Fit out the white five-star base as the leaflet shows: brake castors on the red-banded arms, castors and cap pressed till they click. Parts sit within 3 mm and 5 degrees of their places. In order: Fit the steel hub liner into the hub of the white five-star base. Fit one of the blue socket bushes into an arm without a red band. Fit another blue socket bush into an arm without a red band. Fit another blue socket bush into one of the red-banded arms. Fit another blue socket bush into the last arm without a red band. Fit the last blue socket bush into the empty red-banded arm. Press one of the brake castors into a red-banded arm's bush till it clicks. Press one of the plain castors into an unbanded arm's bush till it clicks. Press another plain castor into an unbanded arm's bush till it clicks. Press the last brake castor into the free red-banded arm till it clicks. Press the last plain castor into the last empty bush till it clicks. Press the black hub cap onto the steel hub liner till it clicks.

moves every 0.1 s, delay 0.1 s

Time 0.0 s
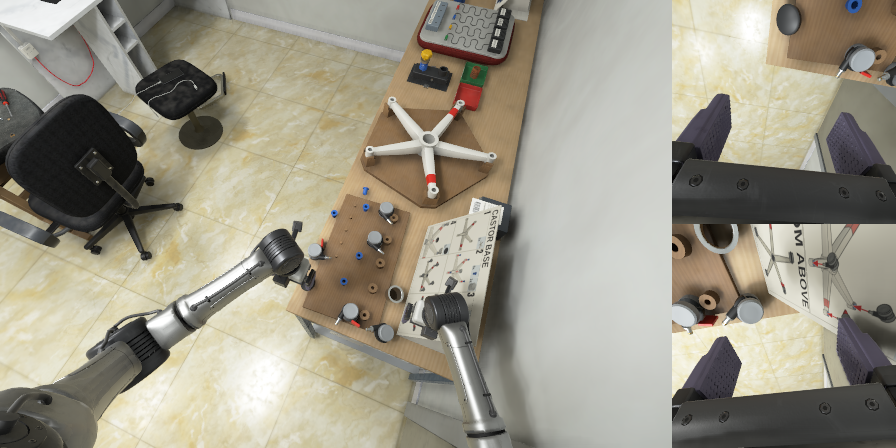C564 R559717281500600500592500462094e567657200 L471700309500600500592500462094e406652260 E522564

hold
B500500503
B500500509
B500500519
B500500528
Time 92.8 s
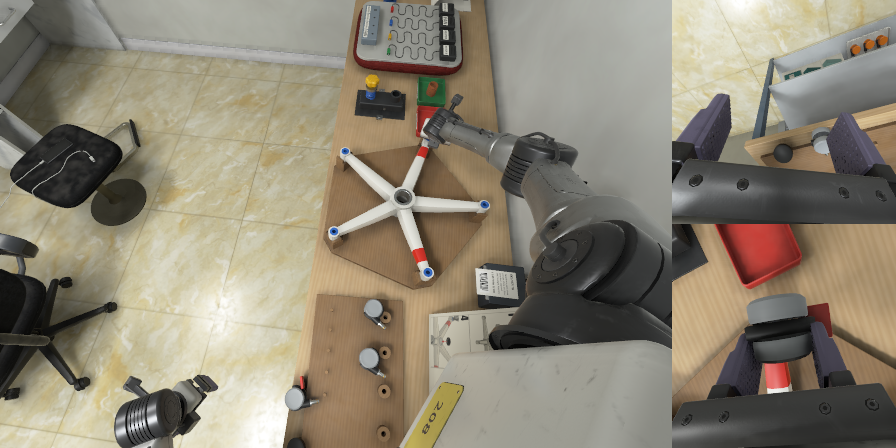C566 R584704419525583551592497460049e594621331 L420699229500600500563500578094e449652153 E448566

hold
R499500499502500502518
R499502499
hold
hold
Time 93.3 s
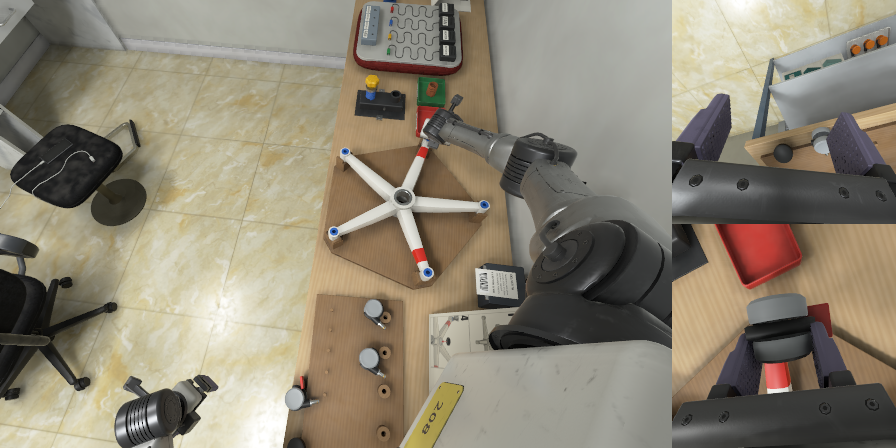C566 R584704419524583551592498460053e593621330 L420699229500600500563500578094e449652153 E448566

R500500500501500501500
R500500501
hold
R500500500
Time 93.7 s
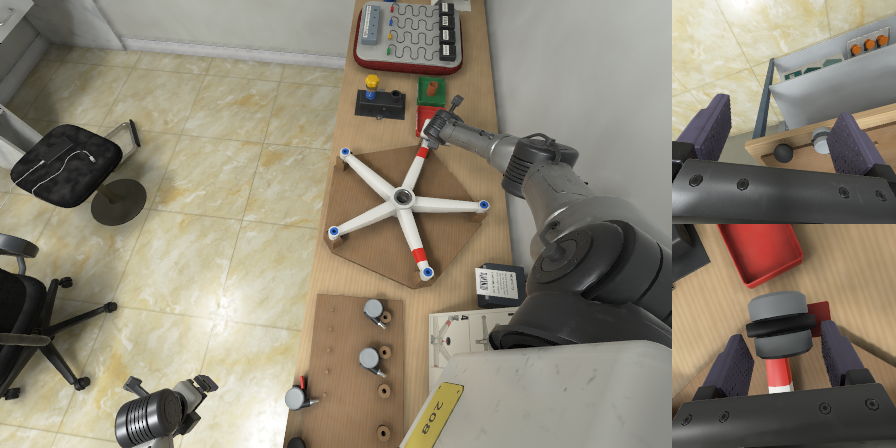C566 R584704419523582552592499460067e594621330 L420699229500600500563500578094e449652153 E448566

hold
hold
R498488497500500500507
R496476491499500500500e526478502
R491471477495498497500
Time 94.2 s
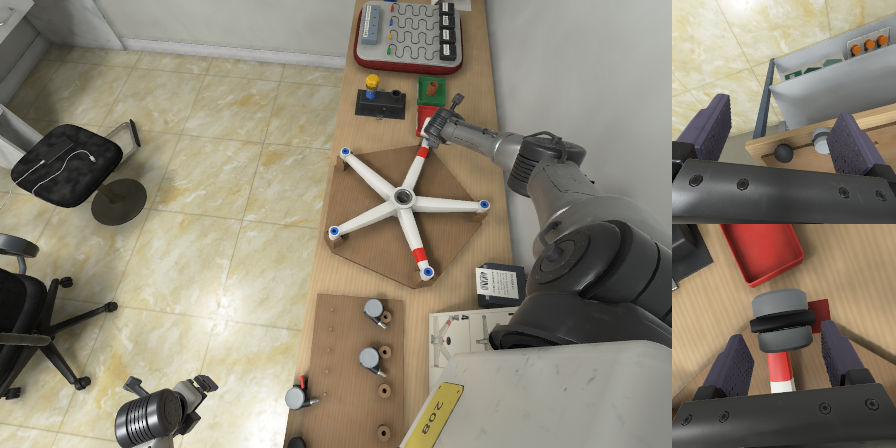C566 R583701418523582552592499460067e596620330 L419699229500600500563500578094e449652153 E448566

R483476462490495494500
R477491449484492491500
R475505442480491489500
R474512440479491488500
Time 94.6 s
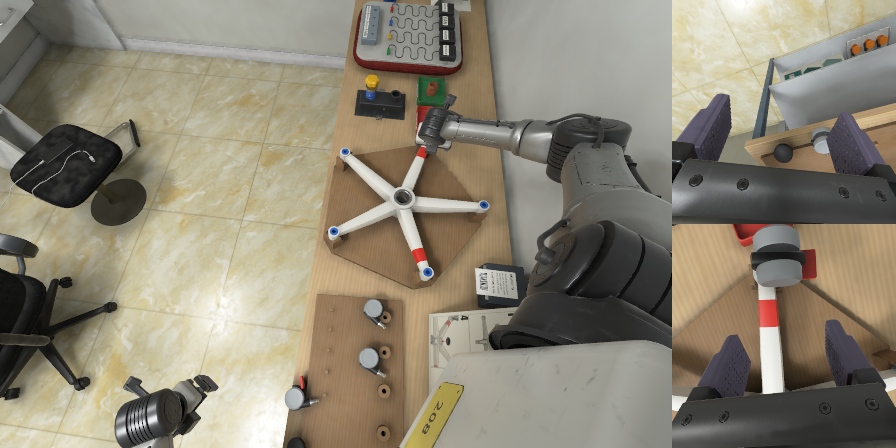C566 R575694400528588539594484470074e607609331 L420699229500600500563500578094e449652153 E448566

R474513441479490488500
R474512440479490489500
R473512440478490491500
R473512440477490492500
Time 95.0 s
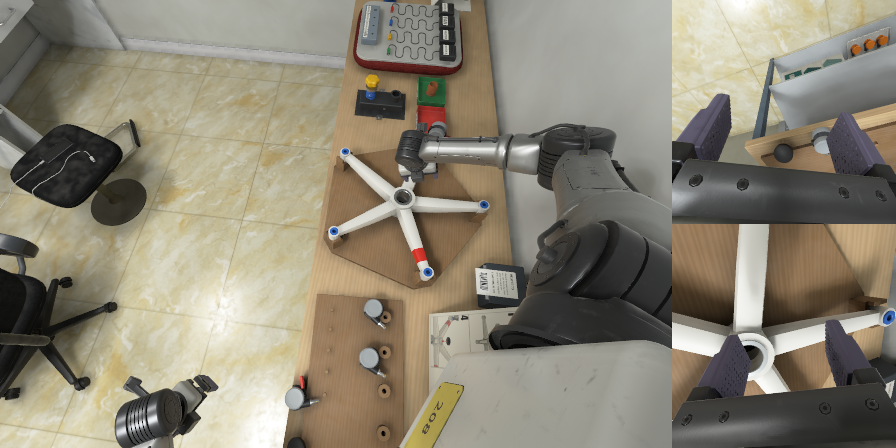C566 R564699375539591516592462492074e605613330 L420699229500600500563500578094e449652153 E448566

R473512440477490493500
R473512440477491494500e481521495
R473511441477491495500
R473510441476491496500
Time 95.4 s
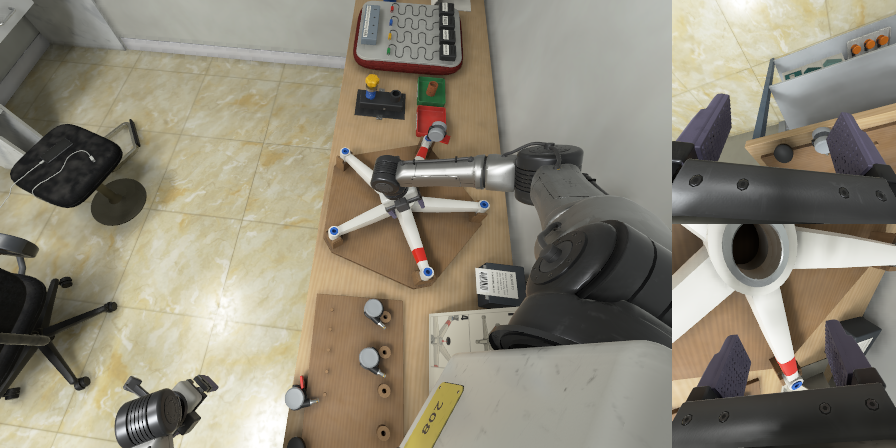C566 R552704349547588492587456519074e598622328 L420699229500600500563500578094e449652153 E448566

R473510440476491498500
R473510441476492499500
R473510441476492500500
R473510442476493501500
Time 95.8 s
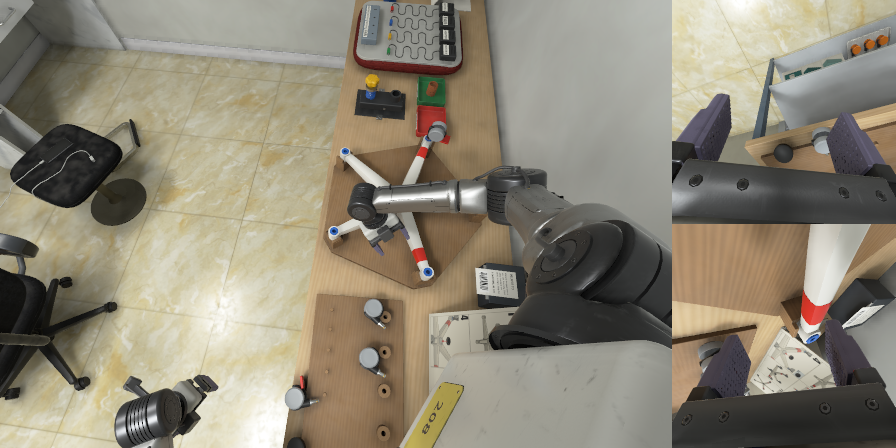C566 R540708323552579468582465546074e588633323 L420699229500600500563500578094e449652153 E448566

R473510442475494502500e472518487
R474509443476494502500e470516488
R475508447478494503500e470514490
R480507457482496502500e475511491
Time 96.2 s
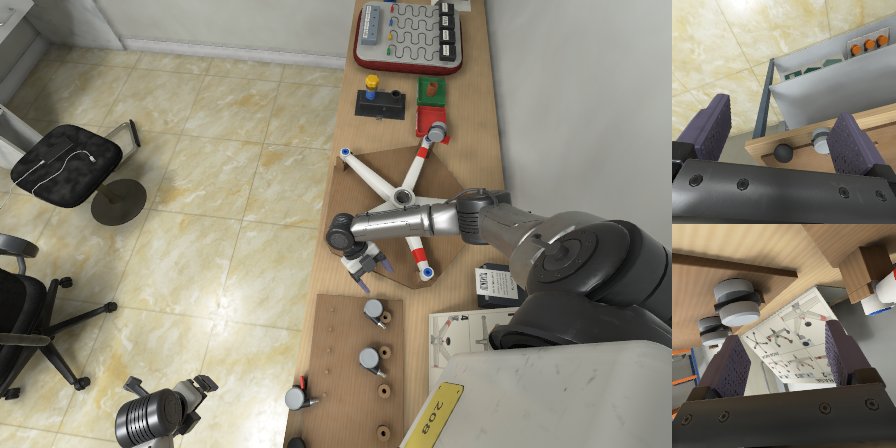C566 R528712298554565446577488563074e576642316 L420699229500600500563500578094e449652153 E448566

R486504471487497501500
R493502486493499501500
hold
hold
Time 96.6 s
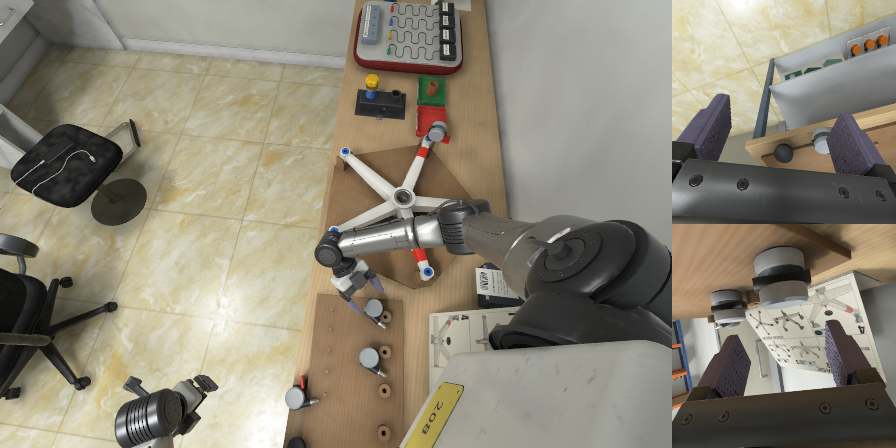C566 R522714287554557438575500566074e567646312 L420699229500600500563500578094e449652153 E448566

hold
R503509498501496500500
R507519496501493500500
R510527492501494500500
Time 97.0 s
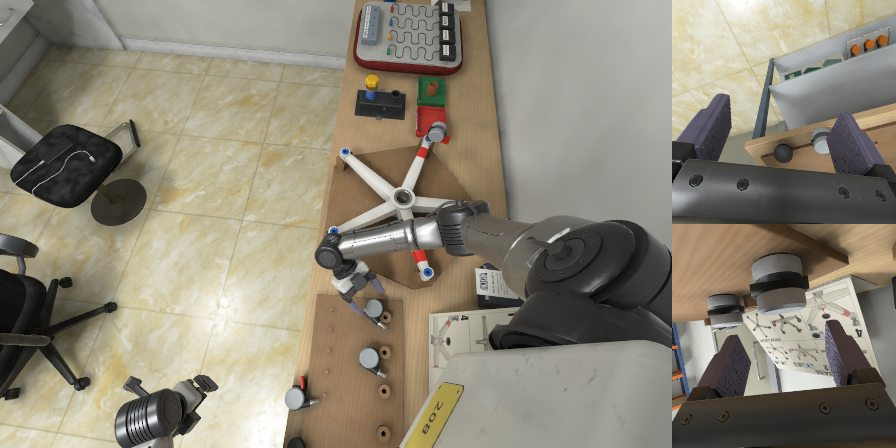C566 R524718287558557442571500570074e566647311 L420699229500600500563500578094e449652153 E448566

R512532490501497500500
R511528490
R508520493500500500460
R504510497500500500460
